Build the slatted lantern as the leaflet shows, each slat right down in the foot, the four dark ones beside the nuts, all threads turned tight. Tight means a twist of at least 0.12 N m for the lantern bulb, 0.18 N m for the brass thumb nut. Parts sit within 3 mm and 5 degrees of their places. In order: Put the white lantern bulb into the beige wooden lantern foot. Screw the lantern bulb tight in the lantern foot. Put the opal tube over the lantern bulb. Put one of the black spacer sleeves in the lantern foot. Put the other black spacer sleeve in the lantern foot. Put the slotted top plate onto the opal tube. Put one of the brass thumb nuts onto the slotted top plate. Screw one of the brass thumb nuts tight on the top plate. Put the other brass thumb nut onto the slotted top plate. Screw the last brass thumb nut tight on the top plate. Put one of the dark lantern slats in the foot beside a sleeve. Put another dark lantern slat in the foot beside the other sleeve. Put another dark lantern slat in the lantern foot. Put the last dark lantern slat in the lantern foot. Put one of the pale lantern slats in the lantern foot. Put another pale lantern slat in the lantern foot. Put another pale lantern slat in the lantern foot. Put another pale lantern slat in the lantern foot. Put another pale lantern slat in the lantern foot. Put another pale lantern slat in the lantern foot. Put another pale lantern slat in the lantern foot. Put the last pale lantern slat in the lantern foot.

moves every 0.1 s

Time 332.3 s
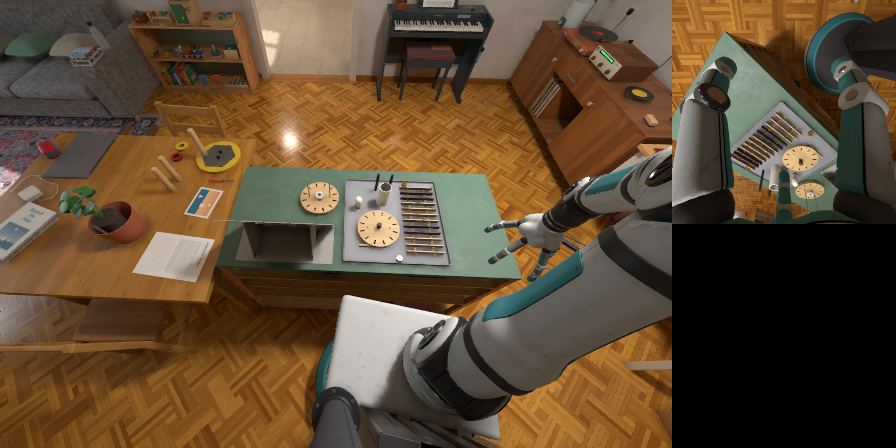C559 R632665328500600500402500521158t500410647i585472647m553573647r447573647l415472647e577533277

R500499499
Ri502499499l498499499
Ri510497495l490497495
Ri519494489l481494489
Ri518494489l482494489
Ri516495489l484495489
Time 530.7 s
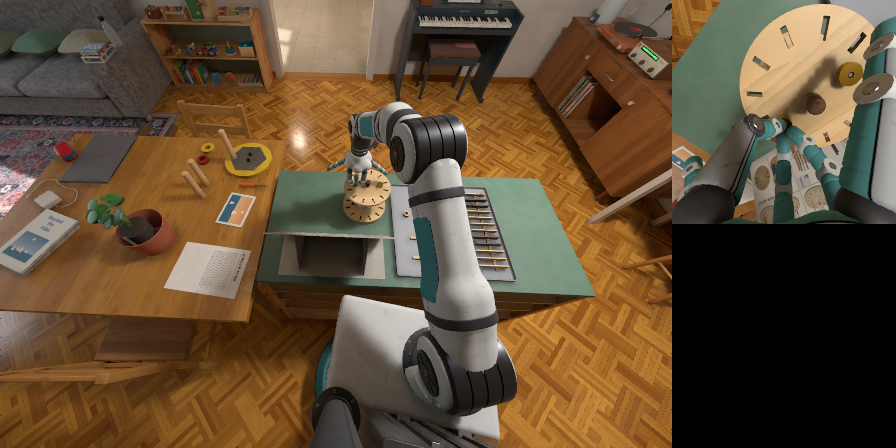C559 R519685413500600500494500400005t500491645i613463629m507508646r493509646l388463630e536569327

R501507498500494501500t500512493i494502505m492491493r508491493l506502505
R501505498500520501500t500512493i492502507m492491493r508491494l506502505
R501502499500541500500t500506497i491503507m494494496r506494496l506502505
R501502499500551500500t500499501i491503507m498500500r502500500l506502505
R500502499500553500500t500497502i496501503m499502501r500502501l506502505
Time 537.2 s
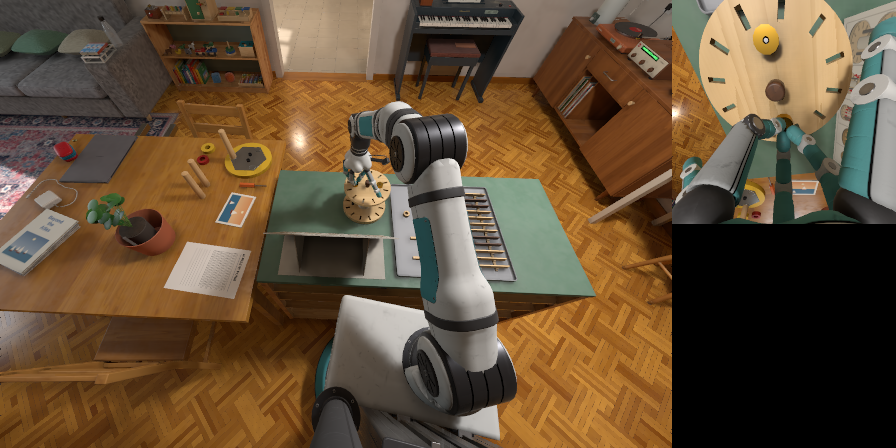C559 R519685412500600500414500449005t500490646i613463629m507508647r493508647l387464629e535569327

R500499499500448501500
R500500499500448501500
R501503498501448500500
R501507498501449500500
R501506498500464500500
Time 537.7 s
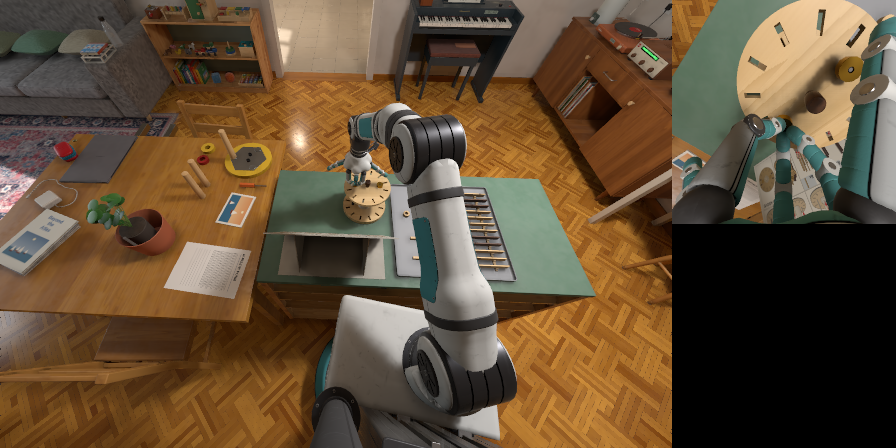C559 R518686412500600500490500400005t500490646i613463629m506508647r493507647l387464629e535569327

R501504499500485500500
Rr502501500
R502504499
Rr503502500
R502504499500516500500
R502504499500537500500m499501500
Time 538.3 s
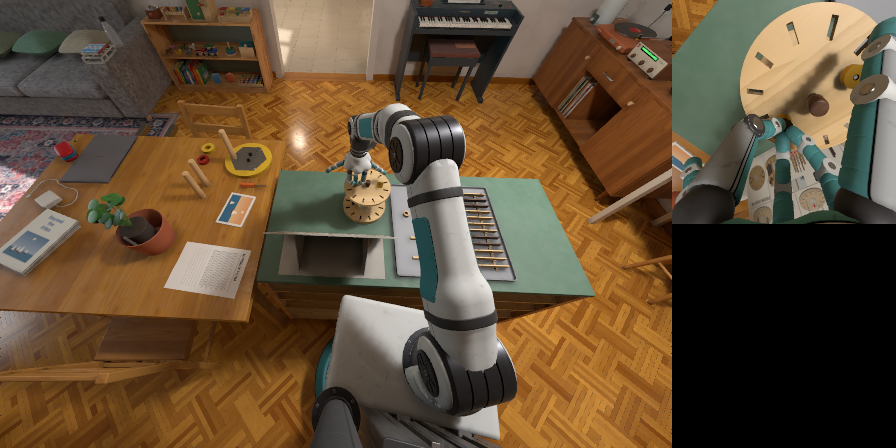C559 R518686413500600500489500401004t500490646i613463629m506507646r493507646l387464629e535570328

R501504499500549500500r503502500
R501504499500553500500t500500501r501501501
R501504499501554500500
R501504499501554500500
R501504499500553500500m497501501r500499500
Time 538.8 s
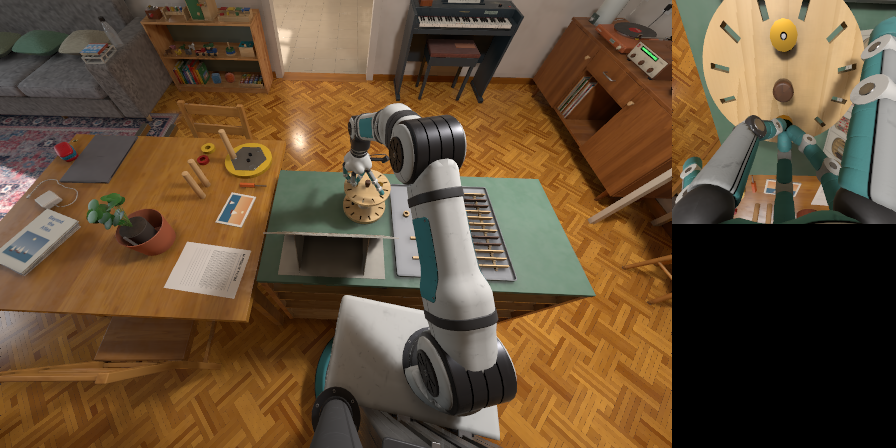C559 R518686413500600500413500451004t500491647i613463629m508508647r495508647l387464629e535570328

R501504499499553500500
R502505499500553500500r499500500
R502505499500553499500t500499501m496502500
R502505499500553499500
R502505499500554500500t500498501
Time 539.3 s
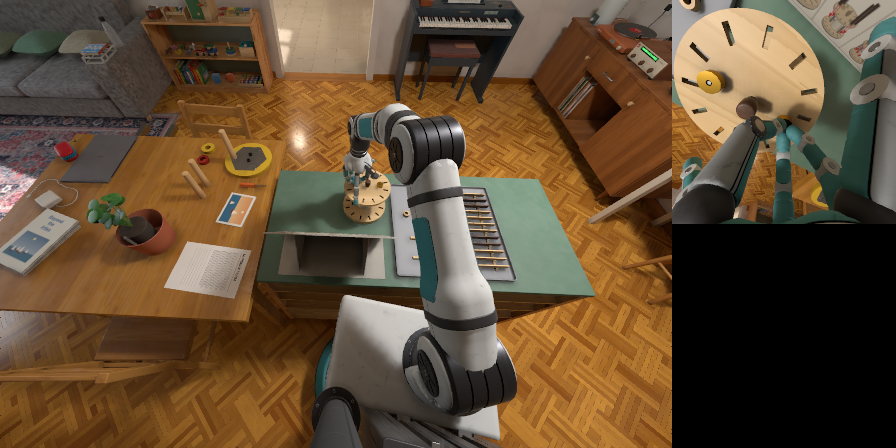C559 R518686413500600500410500544004t500491647i613463629m507507647r493508647l387464629e535570328

R502505499500554500500t500498500r501500500
R502505499500553500500m495503500
R502505499500553500500
R503505498500554500500
R503505498499554500500m495504500r501501500
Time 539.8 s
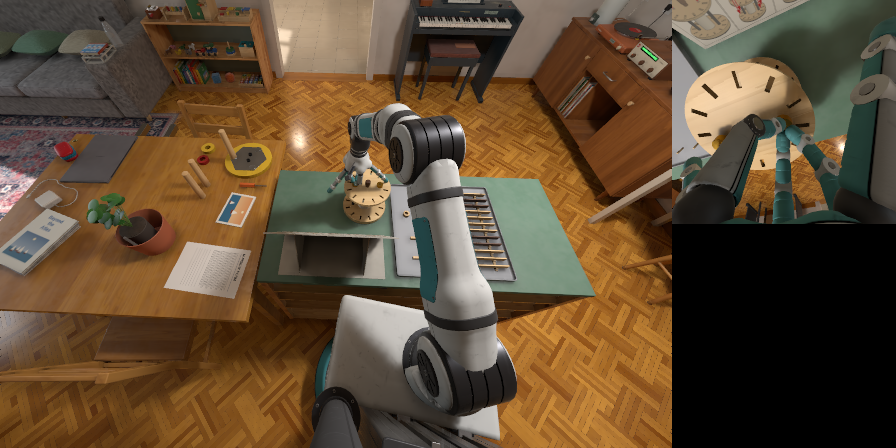C559 R518686413500600501487499599004t500490646i613463629m507507646r494507646l387464629e535570328

R503504498499553500500
R502504497500553500500
R502504497500553499500m495505500
R502504498499553500500m497503500
R502504498499553500500m499501500
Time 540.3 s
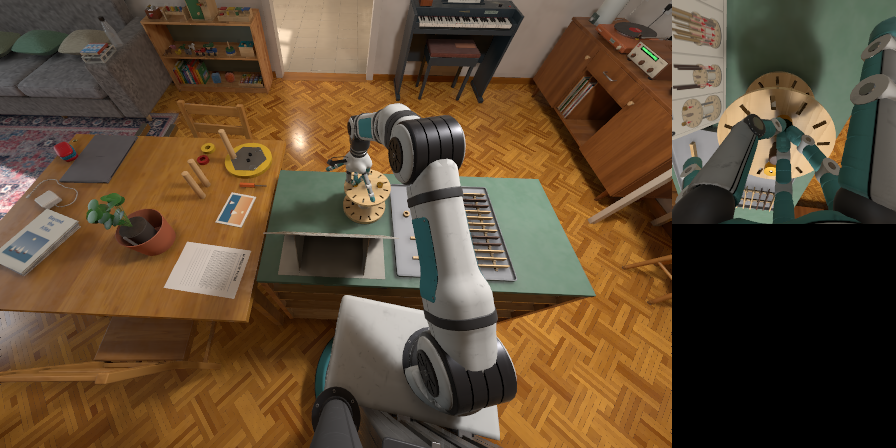C559 R518686413500600500575500567004t500490646i613463629m506508646r494508646l387464629e535570328

R502504497500554500500t500498501
R502504497500554500500m500501500
R502504498500553500500
R501504498500553500500
R501504498500553500500
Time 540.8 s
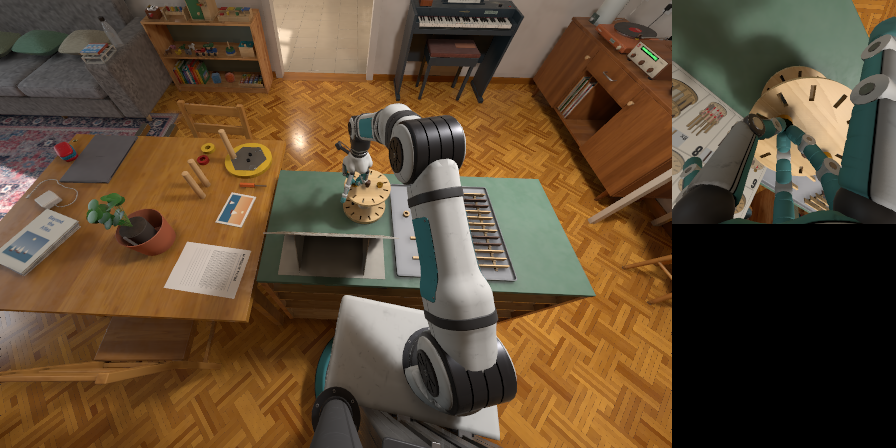C559 R518686413500600500597500475004t500490646i613463629m507507646r494508646l387464629e535570328

R501504498500553500500t500498502
R501504498500554500500
R501504499499551500500r500501501
R502500499499518500500
R502495498500477499500
